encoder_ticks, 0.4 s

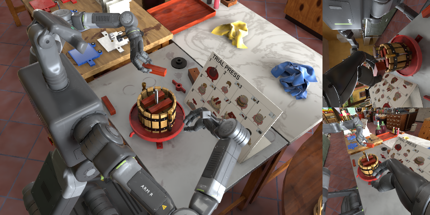R joints 37 78 -26 111 131 -75 -4, 320 -253 300, -48 47 -74, 71 71 0, 13, tips 15 33 124, 24 61 125, 6 61 126, -10 40 66, -21 39 60. L joints 69 58 -68 106 132 -66 -127, 406 118 247, 40 -63 -66, 83 55 -3, 23, tips 15 -26 124, 24 -64 126, 6 -65 125, -10 -43 56, -22 -42 51. Torso joints 339. Base. Camera -122 -719 1185, 36 51 -78, 81 -58 0
2465,2934,1752,3312,3535,1193,2000,13,15,33,124,24,61,125,6,61,126,-10,40,66,-21,39,60,2834,2707,1271,3249,3552,1299,601,23,15,-26,124,24,-64,126,6,-65,125,-10,-43,56,-22,-42,51,339,0,0,2048

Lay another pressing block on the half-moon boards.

2464,2935,1752,3312,3535,1194,1998,13,15,32,124,24,61,126,6,60,125,-10,40,66,-21,39,60,2881,2580,1282,3247,3584,1185,604,9,17,-41,120,23,-56,123,5,-58,122,-10,-43,56,-22,-42,51,340,0,0,2048
